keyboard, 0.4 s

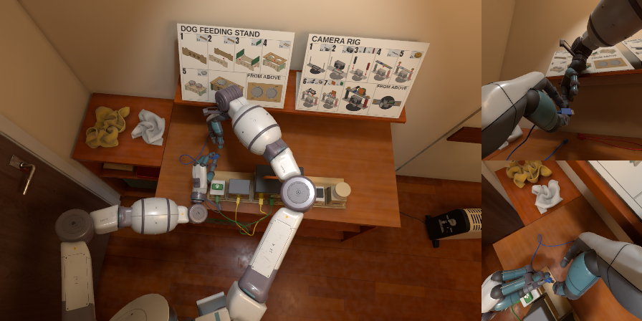R -93 1217 580, 5 76 -65, -43 61 67, 24, tips 21 27 153, 22 89 155, 9 54 93. L -115 1257 522, 37 41 84, 34 78 -53, 2, tips 23 -43 153, 28 -74 155, 9 -56 79. Base. Camera 2181, 1 93 38, 100 -1 0

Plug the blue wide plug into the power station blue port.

R> r3 w3 x1 L> r5 x1 thumb 1 0 0
